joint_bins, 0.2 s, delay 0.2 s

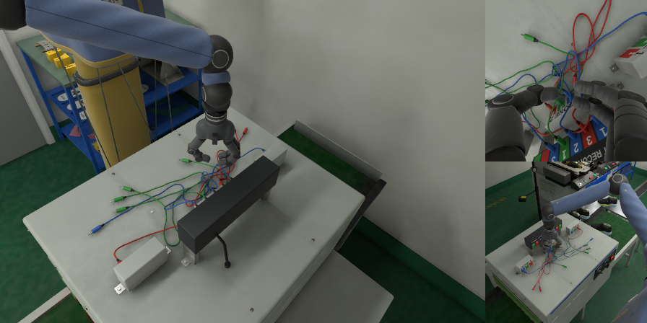R joints 111 29 -119 96 -70 16 110, 820 -171 119, 0 0 -100, 71 70 0, 22, tips 0 -23 159, 15 21 160, -15 21 160. Torso joints 934. Base. Camera 1302 -660 887, -41 54 -74, 73 68 9

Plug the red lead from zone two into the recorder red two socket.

128 128 128 128 128 128 128 36 128 129 128 128 128 128 128 127 128 128 128 128 128
